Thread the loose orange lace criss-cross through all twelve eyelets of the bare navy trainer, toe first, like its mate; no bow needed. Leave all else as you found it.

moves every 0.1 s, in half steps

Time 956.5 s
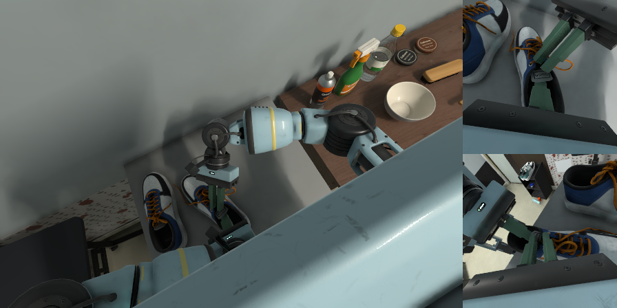C570 R471660264490560420410528532013e554624304 L474667260469572562589499545000e428584221

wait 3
R500500500500500500496
R500502500
R501502498
R501504498
R503504499
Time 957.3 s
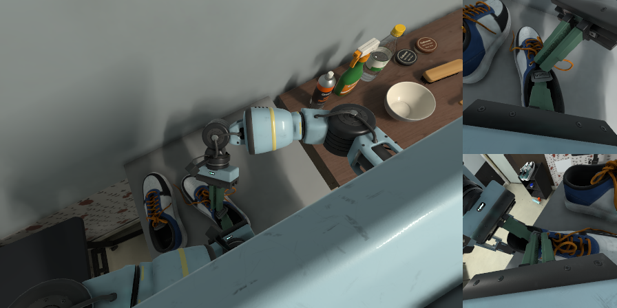C570 R471660264490559420410528532008e554624304 L474667260469572562589499545000e428584221

hold
hold
R501502498500500500492
R501504498
hold
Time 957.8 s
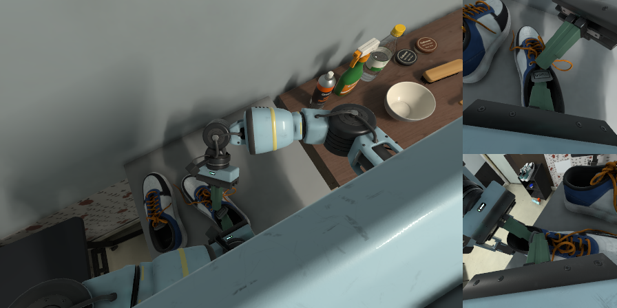C570 R471660264489559420409527533000e554624304 L474667260469572562589499545000e428584221

R503506499
hold
hold
hold
R501506498501500498500
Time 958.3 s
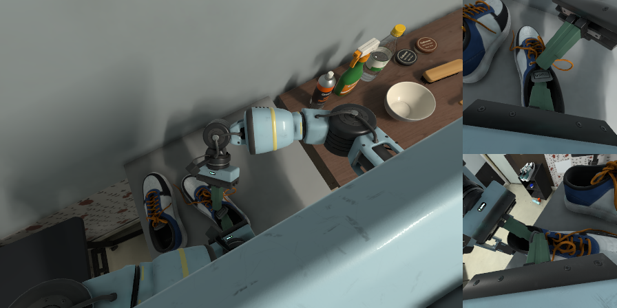C570 R471660264489559420409527532000e554624304 L474667260469572562589499545000e428584221

hold
hold
R500502500
R499498502
R497492501
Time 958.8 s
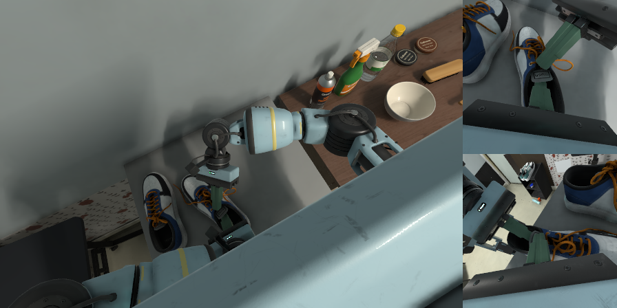C570 R471659264490559420410528533000e554624304 L474667260469572562589499545000e428584221

R497488501500500500510
R503490499500500500509
R507494499
hold
hold
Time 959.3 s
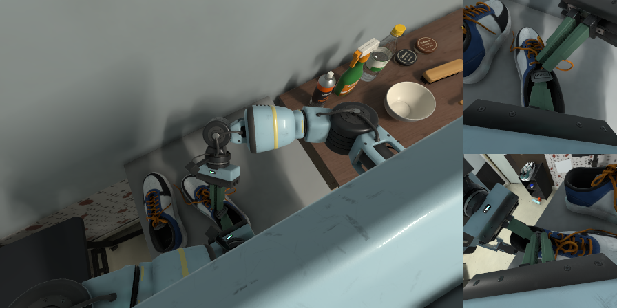C570 R472658264490560420410528533008e555623304 L474667260469572562589499545000e428584221

hold
R498502495
R497502492
R499504493
R500506496
hold
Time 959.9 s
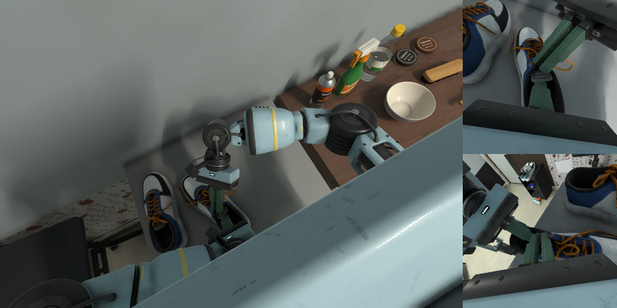C570 R471658263490560420410528533008e554624304 L474667260469572562589499545000e428584221

R500502500500500500504
R499502502
R498502504500500500504
R498502504
R498502504500500500503
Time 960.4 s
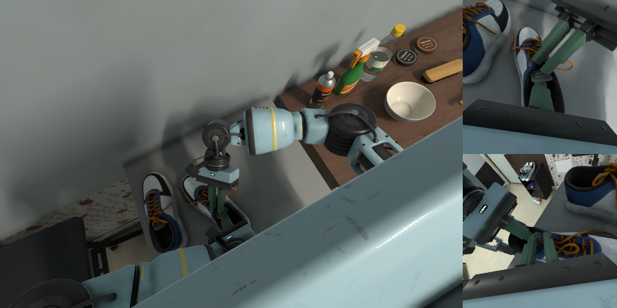C570 R471659263490560420410528533016e554624304 L474667260469572562589499545000e428584221

R499504506
hold
hold
hold
hold
R499500502500500500497
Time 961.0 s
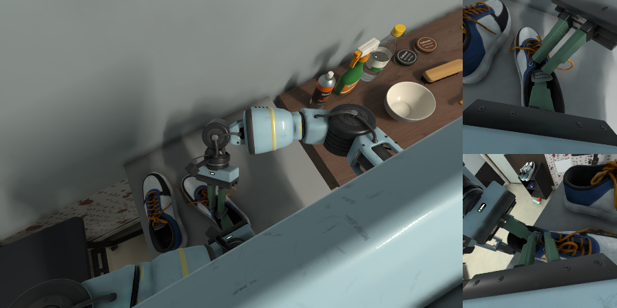C570 R471659264490559420410528533019e554624304 L474667260469572562589499545000e428584221

R499502502500500500494
R497502501
hold
hold
hold
R500502500
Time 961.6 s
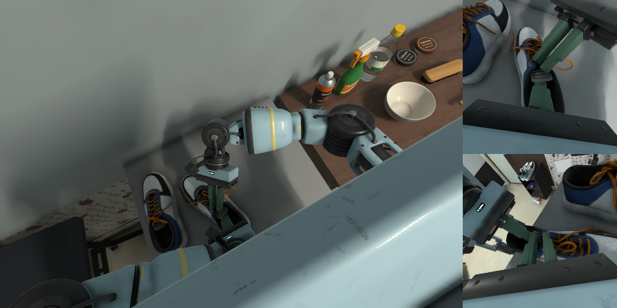C570 R470660264490559420410528533013e553624303 L474667260469572562589499545000e428584221

R500504500
hold
R503504499
R503504499
R500500500 L500500500
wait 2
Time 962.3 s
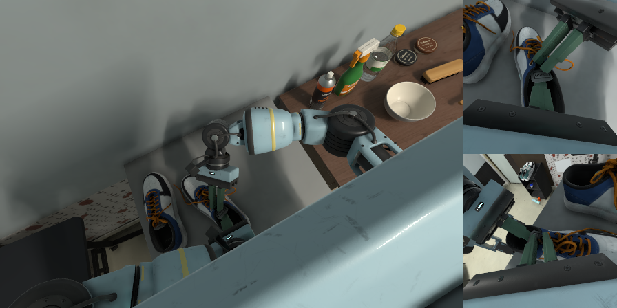C570 R471660264490559420410528533013e554624303 L474667260469572562589499545000e428584221

hold
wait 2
R500500500500500500496
R500502500
hold
R501502498500500500492
